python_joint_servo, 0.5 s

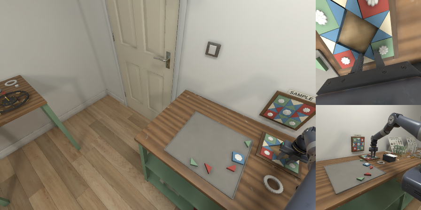R joints 8 75 39 0 66 -10, 696 -92 32, 1 0 -100, 3 -100 0, 32. Torso joints 541. Base. Camera 5 206 771, 55 46 -70, 65 -76 0
arm.servo_j([0.144, 1.312, 0.672, -0.001, 1.150, -0.174])
arm.gripper.move(0.032)
torso.move(0.541)
base.move(0.000, 0.000, 0.000)

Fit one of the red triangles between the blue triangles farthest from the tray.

arm.servo_j([0.139, 1.268, 0.714, 0.000, 1.152, -0.177])
arm.gripper.move(0.033)
